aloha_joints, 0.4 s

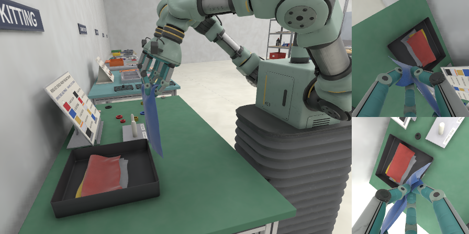R joints 136 14 -117 78 -91 89 31, 589 -69 330, 42 0 -91, -91 1 -42, 1, tips 0 -8 148, 7 6 148, -7 6 148. L joints 137 17 -118 81 -90 87 29, 589 94 330, 43 0 -90, 90 -1 43, 0, tips 0 8 148, 6 -6 148, -5 -4 149. Torso joints 315. Base. Camera 643 695 481, -18 -91 -37, -98 21 -5
[2.395, 0.300, -2.068, 1.416, -1.578, 1.519, 0.504, 0.00, 0.000, 0.008, 0.148, 0.006, -0.006, 0.148, -0.005, -0.004, 0.149, 2.379, 0.239, -2.047, 1.369, -1.580, 1.547, 0.534, 0.01, 0.000, -0.008, 0.148, 0.007, 0.006, 0.148, -0.007, 0.006, 0.148, 0.315, 0.000, 0.000, 0.000]

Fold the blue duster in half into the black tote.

[2.395, 0.300, -2.068, 1.415, -1.578, 1.519, 0.504, 0.15, 0.000, -0.013, 0.136, -0.016, 0.010, 0.131, 0.020, 0.012, 0.130, 2.379, 0.240, -2.047, 1.368, -1.580, 1.547, 0.533, 0.12, 0.000, 0.012, 0.136, -0.016, -0.009, 0.131, 0.017, -0.009, 0.130, 0.315, 0.000, 0.000, 0.000]
